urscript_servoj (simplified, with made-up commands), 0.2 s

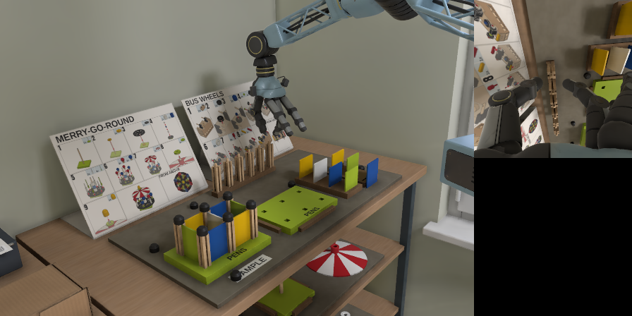R joints 1 71 33 50 -34 70 -169, 933 183 165, -5 -2 -100, -96 -27 6, 37, tips 0 -32 176, 30 124 157, 0 29 178, -30 124 157. Torso joints 619. Camera -377 848 627, 86 -36 -36, -40 -91 -5
servoj([0.0155, 1.2347, 0.5825, 0.8734, -0.5972, 1.2229, -2.9556])
rq_move(193)
set_thumb([0.000, -0.032, 0.176])
set_index([0.030, 0.124, 0.157])
set_middle([0.000, 0.029, 0.178])
set_ring([-0.030, 0.124, 0.157])
set_torso([0.619])

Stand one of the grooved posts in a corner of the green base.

servoj([0.0133, 1.2509, 0.5763, 0.8737, -0.6043, 1.2005, -2.9589])
rq_move(192)
set_index([0.030, 0.125, 0.157])
set_middle([0.000, 0.029, 0.179])
set_ring([-0.030, 0.125, 0.157])
